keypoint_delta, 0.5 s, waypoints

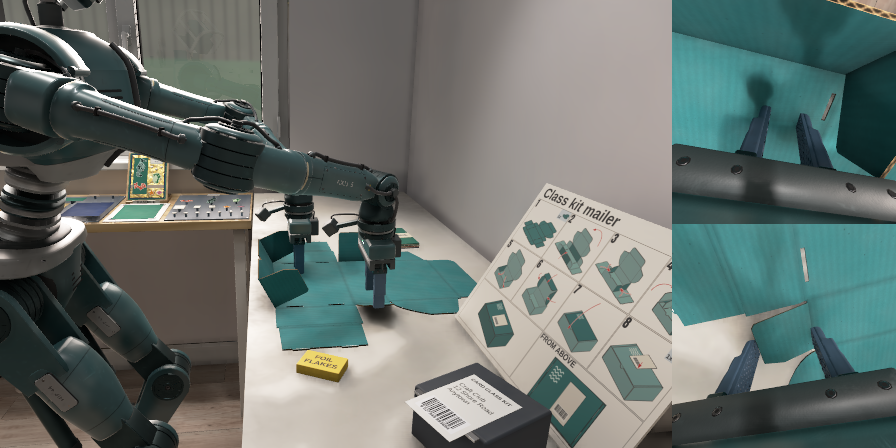R 83 396 867, 2 100 6, -15 -6 99, 61. L -78 427 1077, 0 100 0, -15 0 99, 31. Base. Camera 441, 1 29 96, 100 -2 0

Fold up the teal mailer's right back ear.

R495461553498501507499500498 L500514501500500493499499502 B500500500
